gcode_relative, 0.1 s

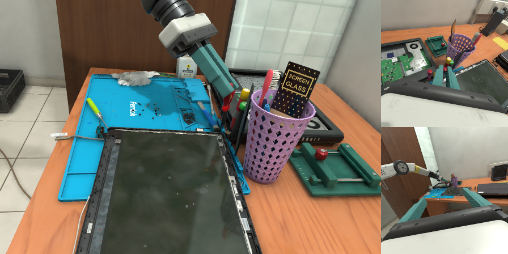R 562 -24 256, 30 95 -7, 95 -30 1, 110. L 804 689 118, 78 10 -62, 14 -99 1, 11. Camera 1041 243 343, -48 69 -54, 77 62 12

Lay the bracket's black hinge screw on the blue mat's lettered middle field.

T2 G91 G1 X-0.7 Y-0.3 Z-0.9 A0.0 B0.0 C0.0 S0.1
